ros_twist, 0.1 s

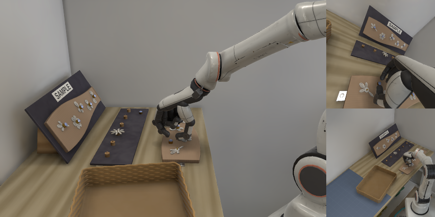R 155 -461 37, 1 -1 -100, 43 -90 1, 8, tips 24 45 155, 25 88 157, 9 62 106, -14 57 94, -30 55 85. Base. Camera 699 259 482, -54 -77 -35, -82 58 -1

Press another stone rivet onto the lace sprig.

twist: {linear: {x: -0.011, y: -0.022, z: 0.002}, angular: {x: 0.00, y: 0.00, z: 0.00}}
gripper: {position: 0.008}
thumb: {thumb_x: 0.000, thumb_y: 0.000, thumb_z: 0.000}
index: {index_x: 0.000, index_y: 0.000, index_z: 0.000}
middle: {middle_x: 0.000, middle_y: 0.000, middle_z: 0.000}
ring: {ring_x: 0.000, ring_y: 0.000, ring_z: 0.000}
little: {little_x: 0.000, little_y: 0.000, little_z: 0.000}
cmd_vel: {linear: {x: 0.000, y: 0.000}, angular: {z: 0.00}}
